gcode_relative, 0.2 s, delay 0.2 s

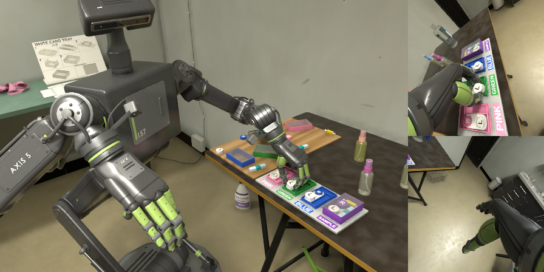R 380 -329 248, 0 0 -100, 100 0 0, 96, tips 15 -12 123, 21 106 124, 4 106 125, -13 107 122, -28 104 102. L 460 190 33, 0 1 -100, -100 10 0, 20, tips 16 -30 124, 24 -65 125, 5 -64 125, -10 -40 62, -21 -40 56. Base. Camera 709 -628 620, -51 74 -44, 84 53 -8

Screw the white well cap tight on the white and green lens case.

T2 G91 G1 X-0.3 Y-0.7 Z0.6 A0.0 B0.1 C-20.1 S5.2
T2 M100 (ring) 0.1 0.0 -2.5
